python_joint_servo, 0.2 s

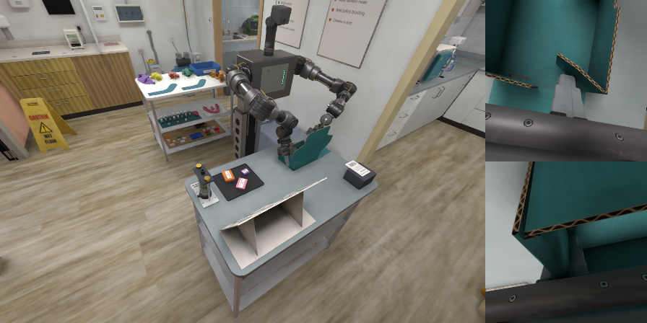R joints 90 16 -122 110 -60 -37 1, 524 -138 842, 44 0 -90, 0 100 0, 9. L joints 72 33 -93 105 -50 -5 65, 468 70 856, -1 -55 -84, -100 0 1, 0. Torso joints 760. Base. Camera 1121 -905 1659, -61 43 -66, 54 84 4
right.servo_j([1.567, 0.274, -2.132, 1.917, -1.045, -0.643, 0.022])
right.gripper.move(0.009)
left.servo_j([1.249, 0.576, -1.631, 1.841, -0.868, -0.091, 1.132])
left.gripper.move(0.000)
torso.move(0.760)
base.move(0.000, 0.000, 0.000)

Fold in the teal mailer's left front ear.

right.servo_j([1.564, 0.273, -2.135, 1.920, -1.040, -0.659, 0.020])
right.gripper.move(0.000)
left.servo_j([1.238, 0.502, -1.625, 1.841, -0.872, -0.147, 1.187])
base.move(0.000, 0.000, 0.001)
